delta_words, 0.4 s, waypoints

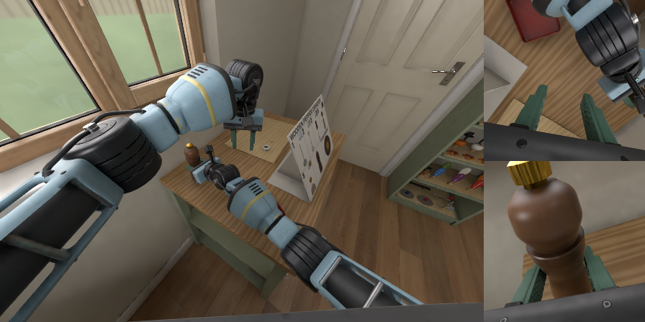R -198 473 475, -70 34 62, 66 1 75, 46. L 4 331 421, -1 100 0, -99 -1 12, 45. Base. Camera 566, 0 69 72, 100 0 0

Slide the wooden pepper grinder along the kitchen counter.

R right 9 up 7 near 17 tipaway 0 close 10 L right 0 B500500500
